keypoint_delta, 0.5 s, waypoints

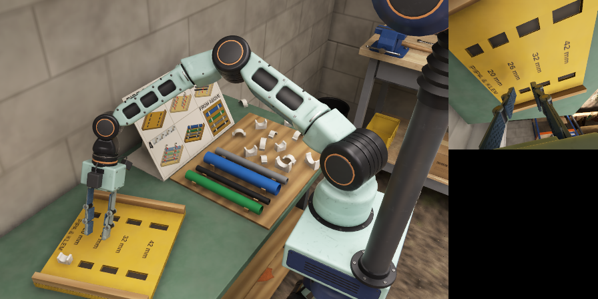R -315 856 758, -14 90 -42, 95 1 -31, 39. Base. Camera 943, 1 61 79, 100 -2 0

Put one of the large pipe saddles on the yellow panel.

R676492585475511555516510506
